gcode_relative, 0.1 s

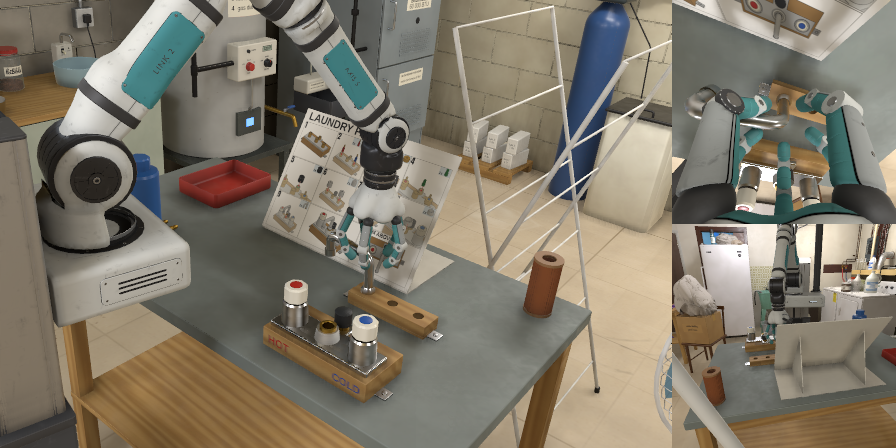R 563 -77 963, 0 0 -100, -39 -92 0, 57, tips 0 -37 147, 35 -12 146, 21 30 147, -21 29 146, -35 -11 147. Base. Camera -242 -914 1609, 58 68 -45, 78 -62 6

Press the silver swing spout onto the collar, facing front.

G91 G1 X0.0 Y0.1 Z-8.9 A0.0 B0.0 C0.0 S57.4
